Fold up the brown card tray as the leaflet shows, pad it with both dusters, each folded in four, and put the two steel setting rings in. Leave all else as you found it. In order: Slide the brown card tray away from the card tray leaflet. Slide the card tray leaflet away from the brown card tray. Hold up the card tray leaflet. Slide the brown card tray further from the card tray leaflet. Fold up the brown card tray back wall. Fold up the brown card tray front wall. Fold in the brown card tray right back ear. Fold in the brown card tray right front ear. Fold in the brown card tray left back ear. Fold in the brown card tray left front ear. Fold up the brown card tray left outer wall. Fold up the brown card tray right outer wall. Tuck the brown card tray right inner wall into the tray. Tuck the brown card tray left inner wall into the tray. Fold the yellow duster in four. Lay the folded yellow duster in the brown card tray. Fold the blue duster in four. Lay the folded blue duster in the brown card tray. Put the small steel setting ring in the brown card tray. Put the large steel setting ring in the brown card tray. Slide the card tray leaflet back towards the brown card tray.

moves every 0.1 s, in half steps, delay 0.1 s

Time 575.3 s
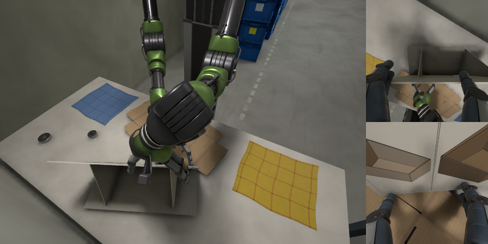C549 R487667332489586450401492507126t500426646i512573647m488574647e466591444 L481607293499600494401500515127t500575645i512426646m488426647e528578371

hold
hold
hold
Rt500511504i500492502
hold
hold
Lm500500499
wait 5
Lm500498500
hold
hold
hold
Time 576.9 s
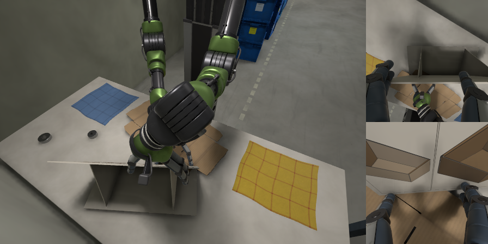C549 R487667332490586450401492507126t500425646i512574646m488574647e466590444 L481607293499600494401500515127t500575646i512426646m488426646e528578371

hold
hold
Rt500512503i500491503
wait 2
Rt500512504i500491504
hold
Rt500512505 Lm500500501
Lm500500501
Lm500501500
hold
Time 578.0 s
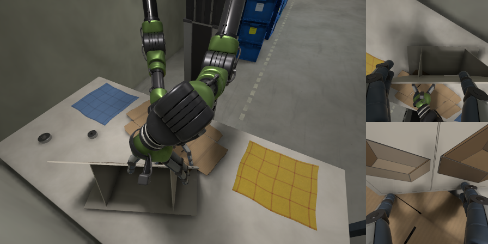C549 R487667333489586450401492507126t500425645i512574647m488574647e466590444 L481607293500600494401500515127t500575645i512426646m488426647e528578371

hold
hold
Ri500490503
hold
hold
Ri500490503
hold
hold
Ri500490503
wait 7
Ri500490503
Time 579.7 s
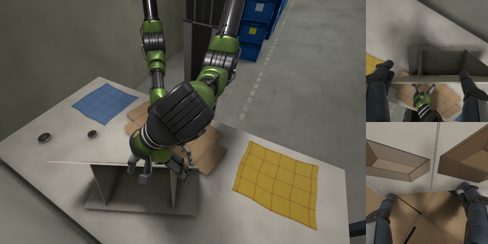C549 R487667332489586450401492507126t500425645i512574646m488574647e466591444 L481607293499600494401500515127t500575645i512426646m488426647e528578371

hold
Rt500513505
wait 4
Ri500490504
hold
hold
Rt500513504
hold
Lm500499500
hold
Ri500489504
hold
hold
Ri500489503
Lm500501500
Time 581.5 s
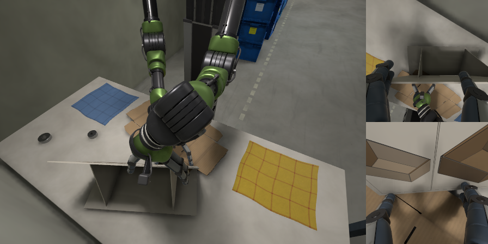C549 R487667332489586450401492507126t500425645i512574646m488574647e466591444 L481607293499600494401500515127t500575645i512426646m488426647e528578370

hold
hold
hold
hold
Ri500489504
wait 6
Lm500499500
hold
hold
hold
hold
Lm500500499
hold
Ri500489503 Lm500500499
Rt500512504
Lm500499500
hold
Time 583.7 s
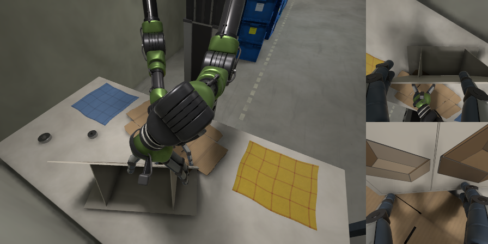C549 R487667332489586449401492507126t500425645i512573646m488574647e466591444 L481607293499600494401500515127t500575646i512426646m488426646e528578371

hold
Ri500489504
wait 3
Rt500513505
hold
hold
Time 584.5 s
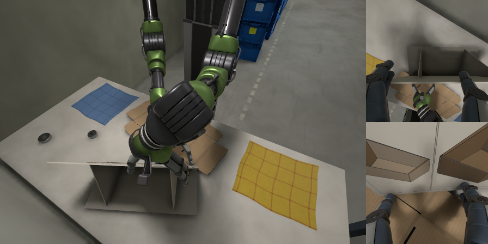C549 R487666333490586449401492507126t500425645i512573647m488574647e466591444 L481607293499600494401500515127t500575646i512426646m488426646e527578370

Rt500514505
hold
hold
hold
Rt500514504i500490503
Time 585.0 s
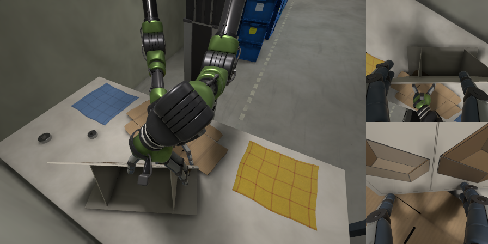C549 R487666333490586449401492507126t500425646i512573647m488574647e466591444 L481607293499600494401500515127t500575646i512426646m488426646e528578370

hold
hold
Rt500515505
hold
Lt500501499
Lm500500501
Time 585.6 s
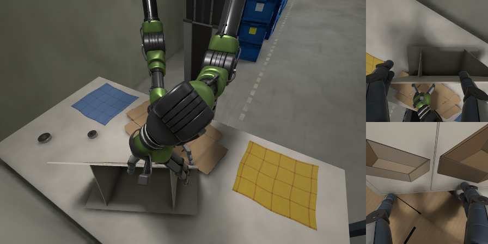C549 R487666333490586449401492507126t500426645i512573647m488574647e466591444 L481607293499600494401500515127t500575646i512426646m488426646e528578370

hold
Rt500512504i500491503 Lt500502500
hold
Ri500492503
hold
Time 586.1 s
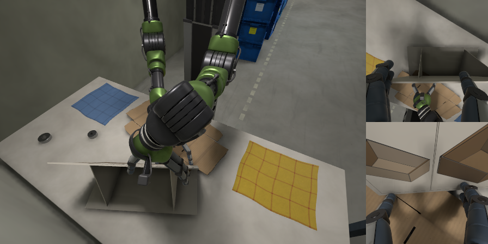C549 R487666333490586449400493507126t500427646i512572647m488574647e466591444 L481607292500600494401501515127t500576646i512426646m488425647e527578370

Lm500501500
Rt500511504 Lm500502500
Lt500500499
hold
Ri500493503 Lm500501500
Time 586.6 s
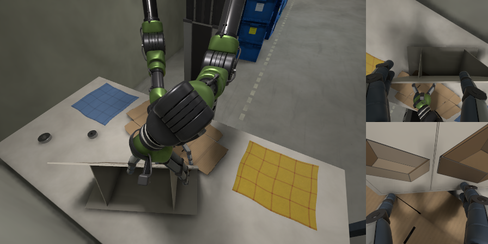C549 R487666333490586449401492507126t500426646i512572647m488574647e466591444 L481607293499600494401500515127t500575646i512426646m488426647e528578370

Rt500511504
hold
Rt500510504 Lt500501500
hold
hold
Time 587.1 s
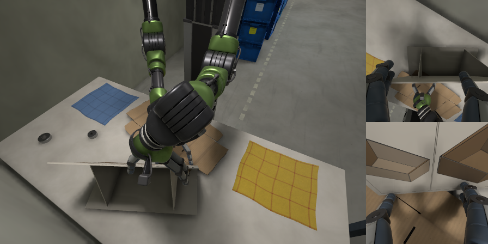C549 R487666333490586449401492507126t500426646i512573647m488574647e466591444 L481607292499600494401500515127t500575645i512426646m488426647e528578370

Ri500493502
hold
hold
Ri500494502 Lm500500501
Rt500510503 Lm500500501
Lm500501500
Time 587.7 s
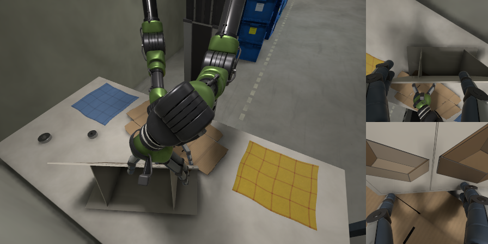C549 R487666333490586449400493506126t500426646i512573647m488574647e466591444 L481607292499600494401500515127t500575646i512426646m488426647e528578370

Lm500501500
Lm500501500
Rt500510504
hold
hold
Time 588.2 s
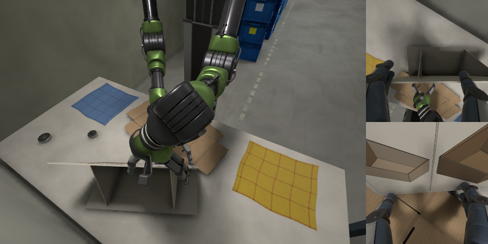C549 R487666333490586449400492506126t500426646i512573647m488574647e466591444 L481607292499600494401500515127t500575646i512426646m488426647e528578370

hold
Rt500509503 Lt500502499
hold
hold
hold
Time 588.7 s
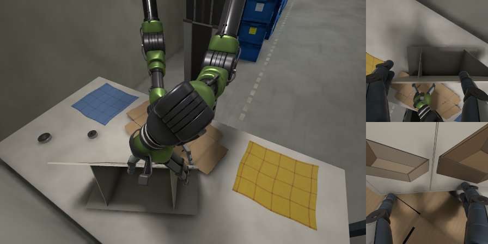C549 R487666333490586449400492506126t500426645i512574646m488574647e466591444 L481607293499600494401500515127t500575645i512426646m488426647e528578370

hold
hold
hold
Rt500510504
hold
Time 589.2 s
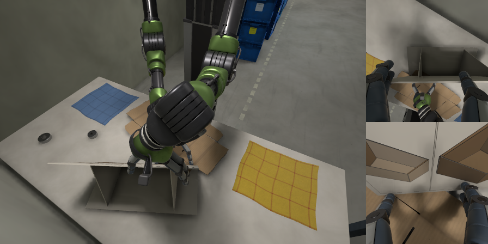C549 R487666333490586449400492506126t500425645i512574646m488574647e466591444 L481607293499600494401500515127t500575645i512426646m488426647e528578370

Ri500493503
hold
hold
Ri500492503
hold
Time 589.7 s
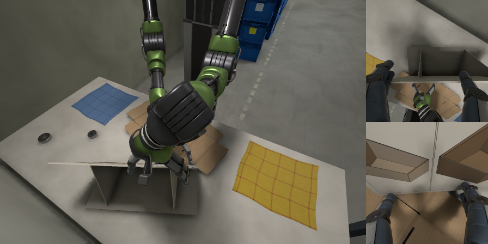C549 R487666333490586449400492506126t500425645i512574647m488574647e466591444 L481607293499600494401500515127t500575645i512426646m488426647e528578370

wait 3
Rt500511504
hold
Ri500491502
hold
hold
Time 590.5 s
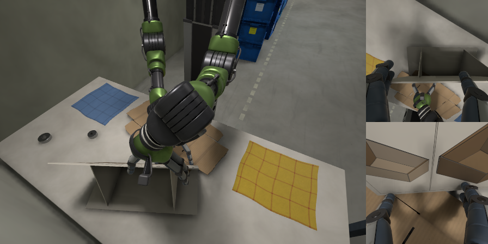C549 R487666333490586449400493506126t500425645i512574646m488574647e466591444 L481607293499600494401500515127t500575645i512426646m488426647e528578370

Ri500491503
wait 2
Ri500491504 Lt500501500
hold
Rt500511503
hold
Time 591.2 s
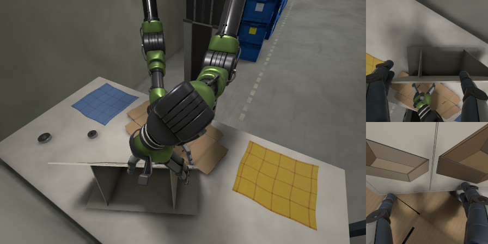C549 R487666333490586449400492506126t500425645i512574646m488574647e466591444 L481607293499600494401500515127t500575646i512426646m488426647e528578370

Ri500490503
hold
hold
Rt500512505i500490504
hold
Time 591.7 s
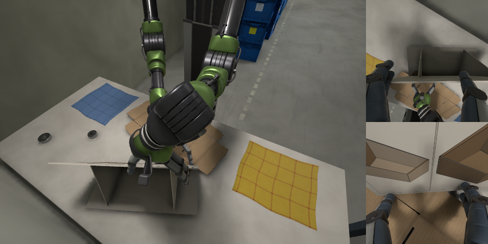C549 R487666333490586449401492506126t500425645i512574647m488574647e466591444 L481607293499600494401500515127t500575646i512426646m488426647e528578370

Ri500490504 Lt500501499
hold
hold
hold
Ri500489503
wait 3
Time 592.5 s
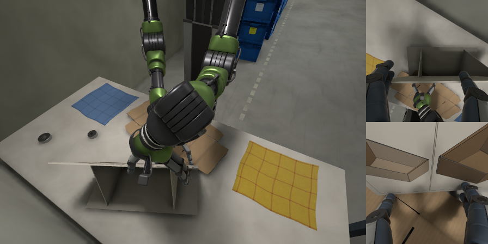C549 R487666333490586449400492506126t500425645i512574646m488574647e466591444 L481607293499600494401500515127t500575645i512426646m488426647e528578370

hold
hold
hold
hold
hold
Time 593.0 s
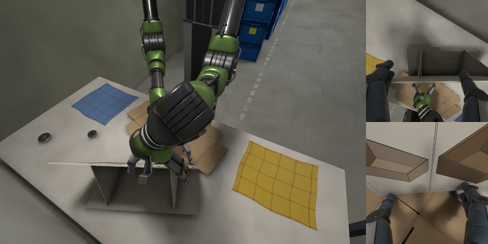C549 R487666333490586449400492506126t500425645i512574646m488574647e466591444 L481607292499600494401500515127t500575645i512426646m488426647e528578370

Ri500489504
Rt500513504
hold
hold
hold
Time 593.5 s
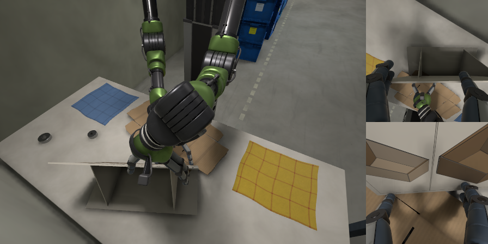C549 R487666333490586449400492506126t500426645i512574646m488574647e466591444 L481607293499600494401500515127t500575645i512426646m488426647e528578370

hold
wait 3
Rt500512505i500488504
Lt500502500
Rt500511504
hold
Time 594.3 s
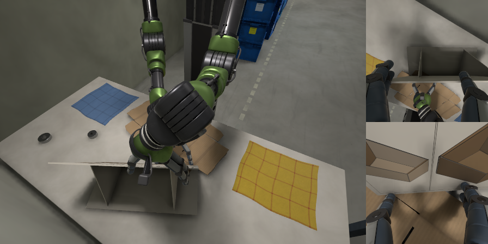C549 R487666333490586449400492506126t500426646i512573647m488574647e466591444 L481607293499600494401500515127t500575646i512426646m488426647e528578370

hold
Lt500501499
hold
Lt500501499
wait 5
Rt500511504
hold
Ri500489503
hold
hold
hold
hold
Ri500490504
hold
hold
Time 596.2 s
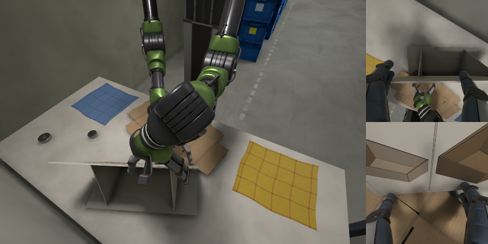C549 R487667333490586450401492507126t500426646i512573647m488574647e466591444 L481607293499600494401500516127t500575645i512426646m488426647e528578370

hold
hold
hold
hold
Ri500490503
Lt500501499
Rt500511503
hold
Lt500501500
hold
Ri500490503
Rt500510504
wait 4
Rt500511504
hold
hold
Ri500491504
hold
Rt500510504
hold
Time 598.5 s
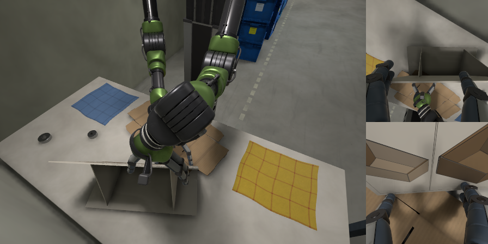C549 R487667333489586450401492507126t500426646i512573647m488574647e466591444 L481607293499600494401500516127t500575645i512426646m488426647e528578370

Ri500491503
Rt500510504
hold
hold
Ri500491502
Rt500510504 Lt500500499
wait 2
Rt500510503 Lt500501500m500501501
hold
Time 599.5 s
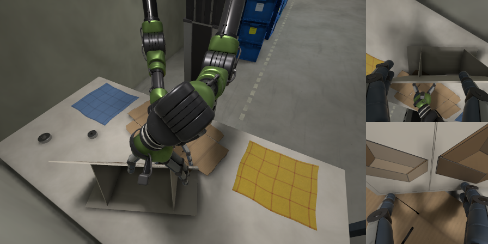C549 R487667333489586450401492507126t500426646i512574646m488574647e466591444 L481607293499600494401500516127t500575645i512426646m488425647e528578370

hold
Lm500502501
Ri500491504
hold
hold
Ri500490503 Lm500503500
Rt500509503
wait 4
Ri500490504 Lm500500501
Lt500500501
hold
hold
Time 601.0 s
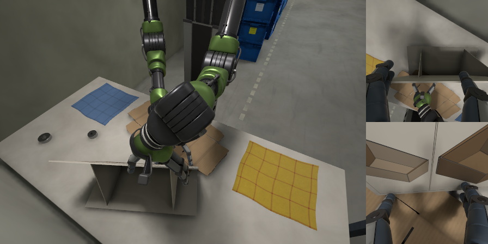C549 R487667333489586450401491508126t500426645i512574647m488574647e466591444 L481607293499600494401500516127t500576646i512426646m488426647e528578370

hold
hold
Rt500509504i500489503
Lt500499499
Lm500502500
hold
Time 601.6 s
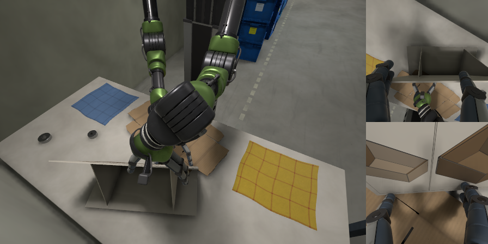C549 R487667333489586450401491508126t500425646i512573646m488574647e466591444 L481607293499600494401500516127t500575646i512426646m488425647e528578370

hold
hold
Rt500510503 Lt500501500
hold
hold
hold
Lm500501501
Ri500489504
hold
hold
hold
Ri500489504 Lt500501500
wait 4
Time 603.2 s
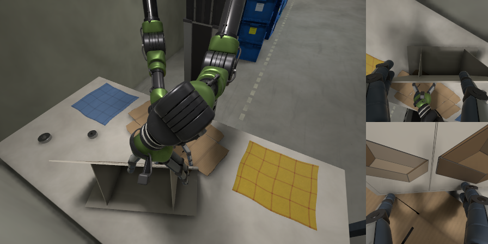C549 R487667333488586450401491508126t500425646i512574647m488574647e466590444 L481607293499600494401500516127t500575646i512426646m488426647e528578370

hold
Rt500509504
Ri500488504
hold
hold
Lt500500499
hold
hold
hold
Lt500501500
Rt500510503 Lm500502500
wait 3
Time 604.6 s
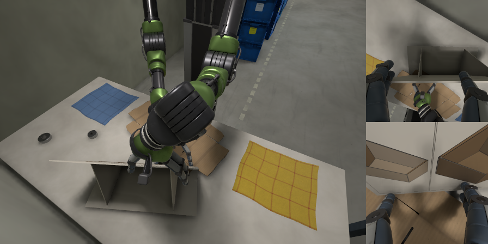C549 R487667332488586450401491508126t500425645i512574646m488574647e466590444 L481607293499600494401500516127t500575645i512426646m488427646e528578370

hold
Ri500488503
hold
hold
Lm500500501
Ri500488504
Lt500501500
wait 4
Lm500502500
Ri500488505
hold
hold
hold
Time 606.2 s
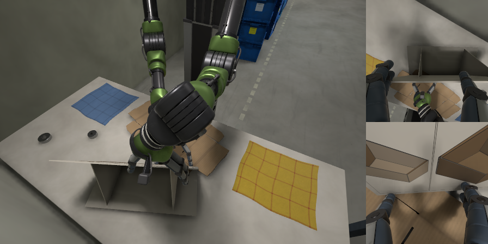C549 R487667333488586450401491508126t500426645i512574647m488574647e466590444 L481607293499600494401500516127t500575646i512426646m488427647e528578370

hold
Rt500509504
hold
Ri500488503 Lm500500501
Rt500509503
Ri500488503 Lt500500499
Rt500509503
hold
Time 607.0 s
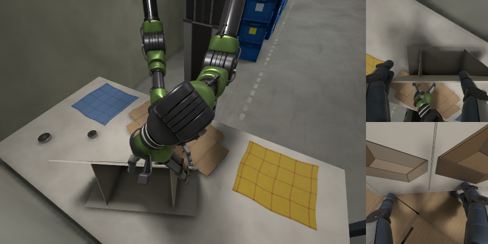C549 R487667332488586450401491508126t500425646i512573647m488574647e466590444 L481607293499600494401500516127t500574645i512426646m488425647e528578370

Lt500501500m500502501
Lm500503501
hold
hold
Lm500503500
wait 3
Rt500509503
Lm500501501
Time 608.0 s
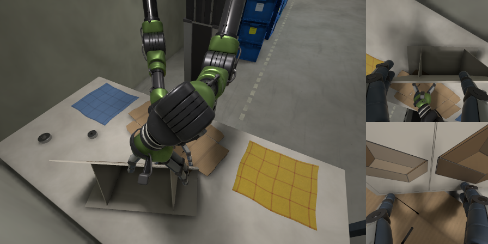C549 R487667332488586450401491508126t500425645i512573646m488574647e466590444 L481607293499600494401500516127t500575646i512426646m488426646e528578370

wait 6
Ri500489504
Lt500501499
hold
hold
hold
hold
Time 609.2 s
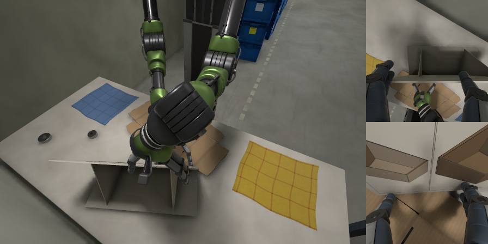C549 R487667332488586450401491508126t500426645i512574647m488574647e466590444 L481607293499600494401500516127t500575645i512426646m488426647e528578370

Lt500502500
Rt500508503
Lm500501501
Lt500501500
hold
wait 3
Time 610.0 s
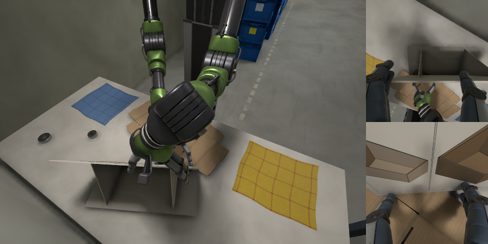C549 R487667332488586450401491508126t500426645i512573647m488574647e466590444 L481607293499600494401500516127t500576646i512426646m488425647e528578370

Lt500500499
hold
Lm500502500
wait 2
Lm500502501
hold
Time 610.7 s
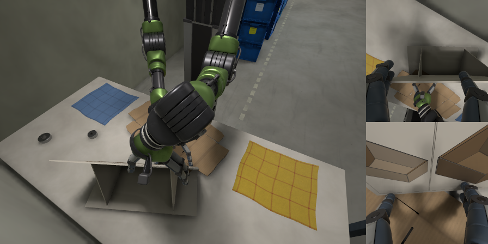C549 R487667332488586450401491508126t500426645i512573647m488574647e466590444 L481607293499600494401500516127t500575645i512426646m488426647e528578370

hold
hold
hold
Rt500507503 Lt500502500
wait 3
Ri500489503
hold
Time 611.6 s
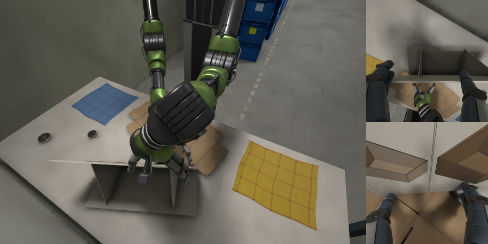C549 R487667332488586450401491508126t500425646i512573647m488574647e466590444 L481607293499600494401500516127t500576646i512426646m488426647e528578370

hold
Lt500500499
Rt500508503
hold
hold
hold
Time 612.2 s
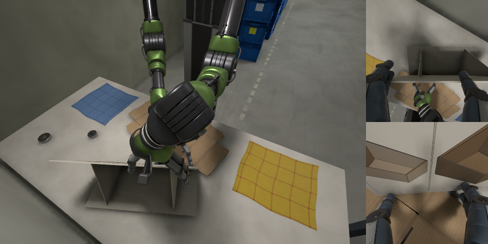C549 R487667332488586450401491508126t500425646i512573646m488574647e466590444 L481607293499600494401500516127t500575645i512426646m488426647e528578370

Lt500502500
hold
Ri500490504
hold
hold
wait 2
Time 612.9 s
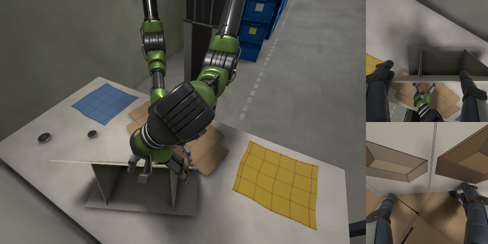C549 R487667332488586450401491508126t500426646i512573647m488574647e466590444 L481607293499600494401500516127t500575646i512426646m488426647e528578370

hold
hold
Lt500500499
hold
Ri500490503
hold
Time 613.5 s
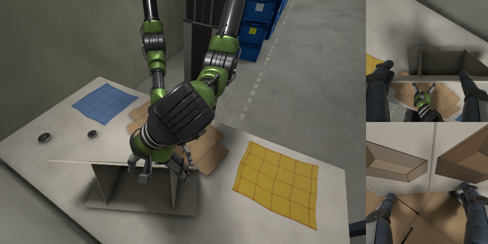C549 R487667332488586450401491508126t500425646i512573647m488574647e466590444 L481607293499600494401500516127t500575645i512426646m488426647e528578370

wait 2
Lt500502500
hold
Rt500508502
hold
Lm500502500
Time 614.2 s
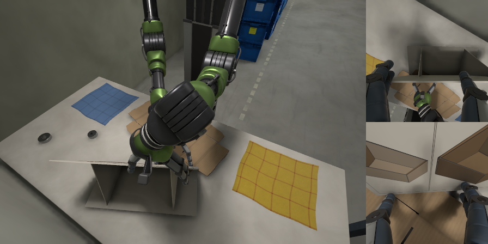C549 R487667332488586450401491508126t500426645i512574647m488574647e466590444 L481607293499600494401500516127t500576646i512426646m488426647e528578370

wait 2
Rt500507503
Lt500500499
hold
Rt500507504
Lt500501500m500501501
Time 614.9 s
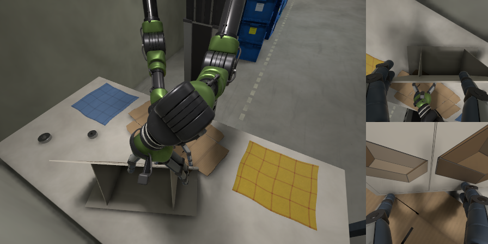C549 R487667332488586450401491508126t500425645i512574647m488574647e466590444 L481607293499600494401500516127t500575645i512426646m488427646e528578370

Lm500501501
Rt500508503 Lm500501501
hold
Rt500508502
hold
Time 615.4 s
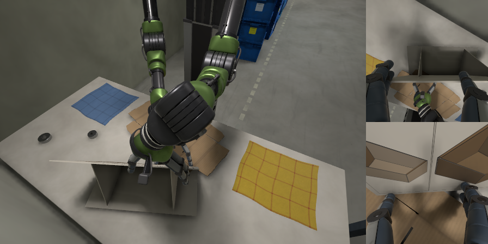C549 R487667332488586450401491508126t500425646i512573647m488574647e466590444 L481607293499600494401500516127t500575646i512426646m488426646e528578370

hold
hold
hold
Lm500502501
Ri500489504
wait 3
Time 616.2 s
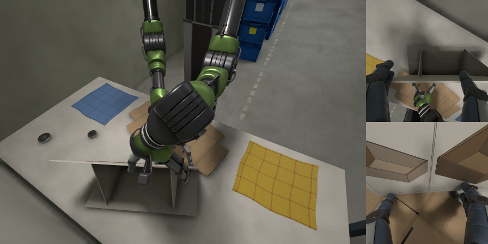C549 R487667332488586450401491508126t500425645i512574647m488574647e466590444 L481607293499600494401500516127t500575646i512426646m488426647e528578370

hold
hold
hold
Lt500501499
hold
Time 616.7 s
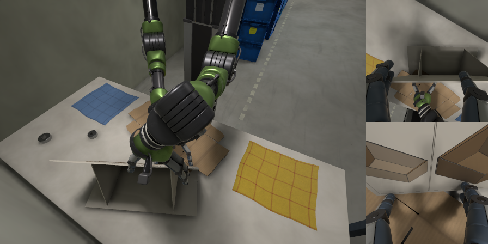C549 R487667332488586450401491508126t500425645i512574647m488574647e466590444 L481607293499600494401500516127t500575645i512426646m488426647e528578370

hold
Rt500508504 Lt500502500m500503501
hold
Ri500489503
Rt500508503
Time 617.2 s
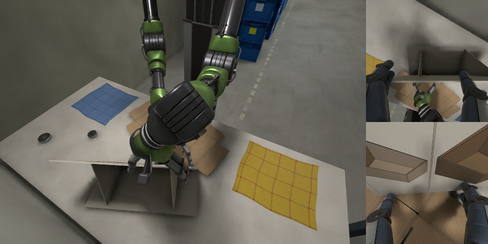C549 R487667332488586450401491508126t500425646i512573647m488574647e466590444 L481607293499600494401500516127t500576646i512426646m488426647e528578370

Ri500489503
hold
Lt500500499
Rt500507503i500489504 Lm500502500
hold
Rt500507502 L499502517
R496508493i500490504 Lt500501500m500501501
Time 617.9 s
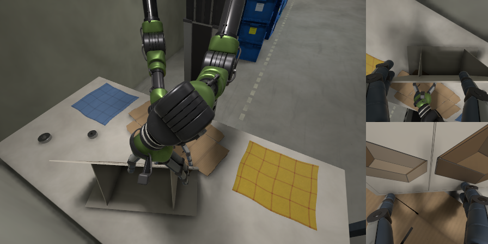C549 R487667332488586450401491508126t500425646i512573647m488574647e466590444 L481607293499600494401500516127t500575645i512426646m488427646e528578371

L500502519
R493506492 L500502519
R493506492 L500502521
R493506490 L498502521
L499502523
